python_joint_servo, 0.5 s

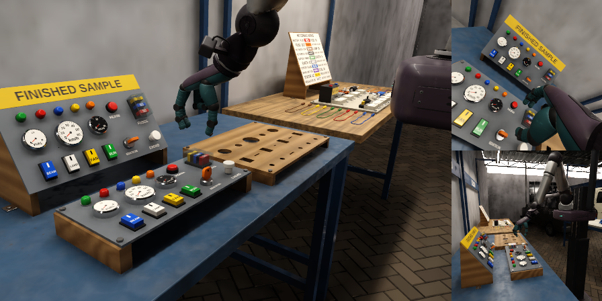R joints -34 42 -16 120 20 -18 5, 509 135 139, 4 -1 -100, 100 0 4, 50, tips 15 15 124, 23 79 126, 6 80 125, -10 40 66, -22 39 60. Torso joints 866. Base. Camera 58 682 335, 53 -78 -33, -82 -57 4
arm.servo_j([-0.592, 0.733, -0.273, 2.087, 0.344, -0.306, 0.087])
arm.gripper.move(0.050)
arm.move_thumb(0.015, 0.015, 0.124)
arm.move_index(0.023, 0.079, 0.126)
arm.move_middle(0.006, 0.080, 0.125)
arm.move_ring(-0.010, 0.040, 0.066)
arm.move_little(-0.022, 0.039, 0.060)
torso.move(0.866)
base.move(0.000, 0.000, 0.000)

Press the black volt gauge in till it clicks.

arm.servo_j([-0.314, 0.596, -0.166, 2.435, 0.064, -0.523, 0.142])
arm.move_thumb(0.015, 0.014, 0.124)
arm.move_little(-0.021, 0.039, 0.060)
